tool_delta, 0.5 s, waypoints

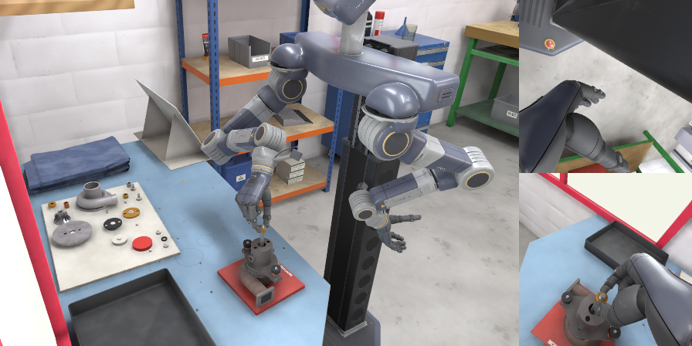R 27 674 883, 22 94 -24, -65 -4 -76, 6, tips 15 32 124, 15 61 125, 7 45 63, -10 43 56, -22 42 51. L 497 810 1062, 98 14 13, 17 -96 -24, 96, tips 15 12 123, 21 -106 124, 4 -106 125, -13 -107 122, -28 -104 102. Base. Camera 869, 2 50 86, 100 -3 0

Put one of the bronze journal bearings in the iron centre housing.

R486498542500500500494t501514496i502487496m500500500r500500500l500500500 L500500500 B500500500
